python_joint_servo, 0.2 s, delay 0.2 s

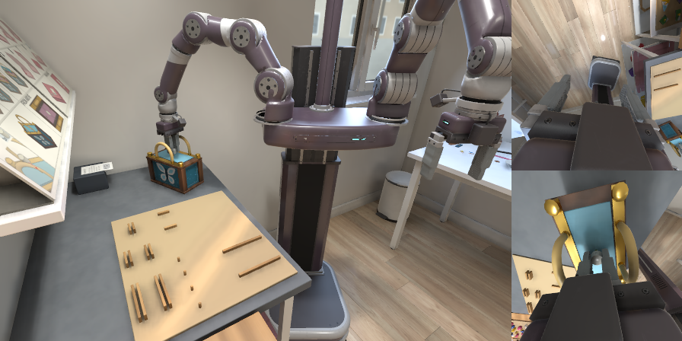R joints 112 34 37 78 1 31 10, -95 -579 155, 1 0 -100, -85 53 0, 21. L joints -4 22 1 113 0 44 4, 426 163 325, 0 0 -100, 0 -100 0, 94. Torso joints 817. Base. Camera 923 -259 578, -89 2 -45, 1 100 1
right.servo_j([1.953, 0.585, 0.648, 1.365, 0.011, 0.544, 0.172])
right.gripper.move(0.021)
left.servo_j([-0.065, 0.390, 0.010, 1.977, 0.000, 0.765, 0.065])
left.gripper.move(0.094)
torso.move(0.817)
base.move(0.000, 0.000, 0.000)

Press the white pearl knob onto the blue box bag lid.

right.servo_j([1.950, 0.599, 0.642, 1.353, 0.004, 0.554, 0.181])
right.gripper.move(0.000)
